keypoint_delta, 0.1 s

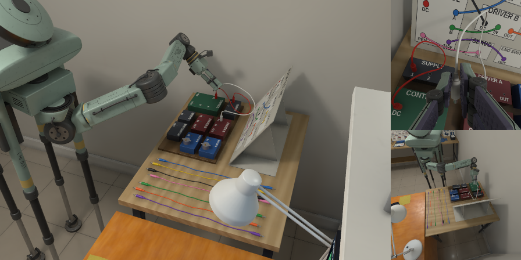R 97 879 1460, 68 68 -28, -19 -20 -96, 11. Base. Camera 1059, 0 61 79, 100 0 0

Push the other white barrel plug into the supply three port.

R533541495512483487511493508 B500500500
